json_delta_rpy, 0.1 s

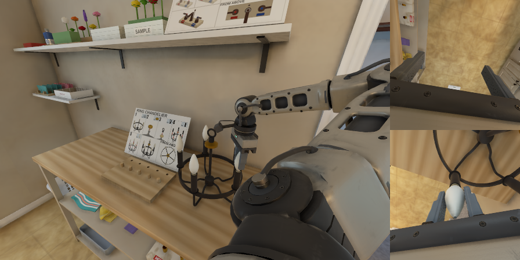R 160 -566 1053, 1 0 -100, 55 -84 1, 34. L 398 67 1327, 0 0 -100, 0 100 0, 110. Base. Head -62 24. Camera 83 -82 1388, 43 -81 -41, -88 -47 0

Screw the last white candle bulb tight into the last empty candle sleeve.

{"right": {"rotation": {"roll": 0.2, "pitch": 0.2, "yaw": -12.0}, "grip": 0.28}}
